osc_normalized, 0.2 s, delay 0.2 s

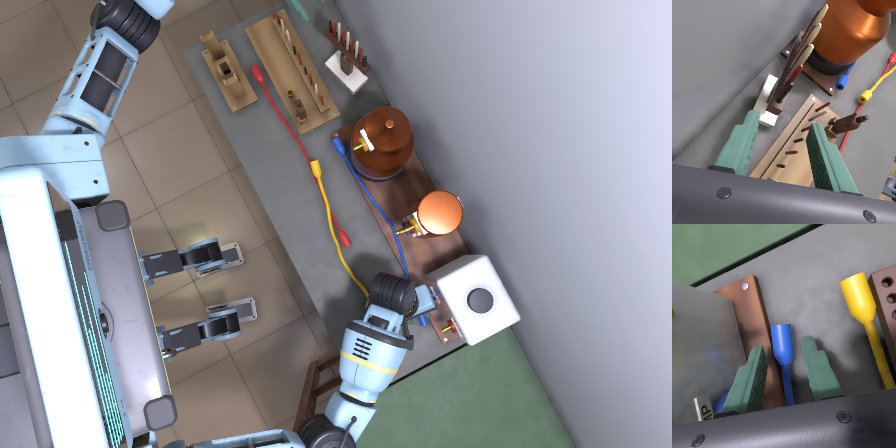R 612 -178 861, 29 -41 -87, -96 -16 -24, 33. L 549 509 1027, 35 -58 -73, -77 -63 14, 44. Camera 469 7 2004, 1 6 -100, 97 -26 0

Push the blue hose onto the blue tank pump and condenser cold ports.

[0.011, -0.018, -0.038, 0.000, 0.000, 0.000, 0.41, -0.036, -0.077, -0.007, -0.034, 0.153, 0.172, 0.20]
